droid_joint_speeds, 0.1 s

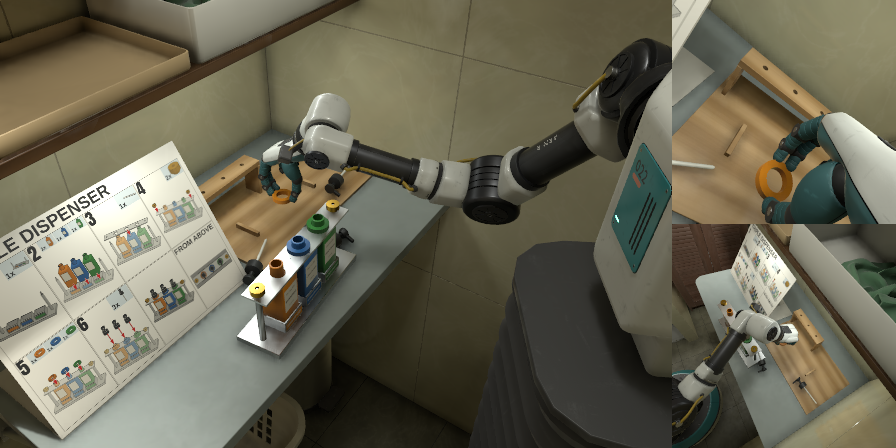R joints 20 28 87 9 -74 28, 526 -460 109, 0 -1 -100, 87 -49 1, 35, tips 15 21 124, 24 72 125, 6 70 125, -10 42 56, -22 42 51. Torso joints 450. Base. Camera 339 487 808, 6 -77 -63, -100 -8 0

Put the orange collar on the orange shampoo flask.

[0.02, -0.27, 0.57, 0.07, -0.55, -0.46, 0.79, 0.000, 0.000, 0.000, 0.000, 0.000, 0.000, 0.000, 0.000, 0.000, 0.000, 0.000, 0.000, 0.000, 0.000, 0.000, 0.000, 0.000, 0.000, 0.00]
